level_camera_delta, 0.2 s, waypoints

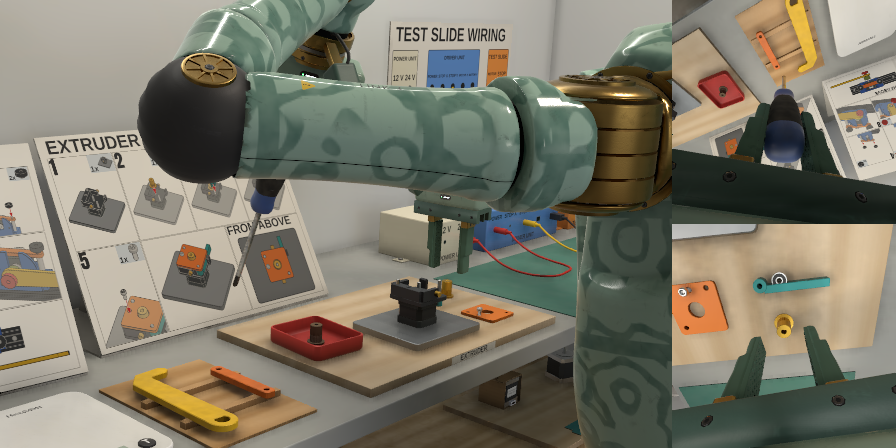R 190 382 1453, 0 100 1, -81 -1 59, 40. L -56 159 1002, -28 92 26, -95 -24 -19, 29. Base. Camera 450, 1 22 98, 100 -4 0

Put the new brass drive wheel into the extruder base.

R500507500500500500486 L500500500500500500471 B500500500
